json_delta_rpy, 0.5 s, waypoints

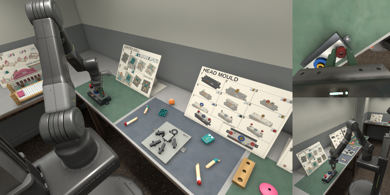R 378 367 79, 1 0 -100, -57 -82 0, 27. Base. Camera 35 -532 687, 50 62 -60, 72 -69 -11

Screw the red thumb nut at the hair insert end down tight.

{"arm": {"position": {"x": -0.2, "y": 0.0, "z": 0.3}, "rotation": {"roll": -0.1, "pitch": 0.0, "yaw": -1.0}, "grip": 0.37}}
